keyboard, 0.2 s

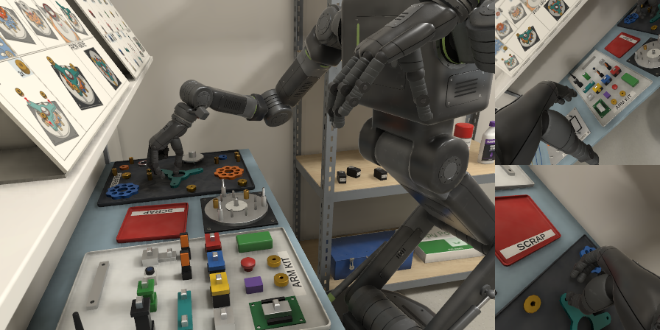R -235 396 948, 0 100 0, -91 0 -42, 23, tips 15 28 124, 24 66 125, 6 66 125, -10 40 65, -21 39 59. L 172 133 489, 1 100 0, 100 -1 -3, 96, tips 15 12 123, 21 -106 124, 4 -106 125, -13 -107 122, -28 -104 102. Base. Camera 1185, -2 38 93, 100 4 0

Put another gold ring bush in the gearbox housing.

R> a35 f2 w33 e3 x1
